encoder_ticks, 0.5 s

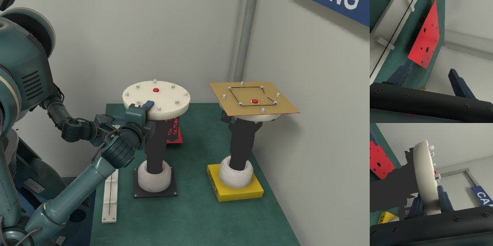R joints 9 21 -7 125 -94 55 -131, 430 -62 1038, 39 92 0, 0 0 100, 27. L joints -1 26 -61 121 -59 -101 -4, 344 186 805, 78 52 -35, 30 19 94, 80. Torso joints 374. Base. Camera 379 -857 1505, 16 83 -54, 99 -15 7
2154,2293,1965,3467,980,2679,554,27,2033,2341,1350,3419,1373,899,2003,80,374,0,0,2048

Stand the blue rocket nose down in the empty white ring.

2135,2288,1964,3453,994,2672,515,0,2033,2341,1350,3419,1373,899,2003,80,374,0,0,2048
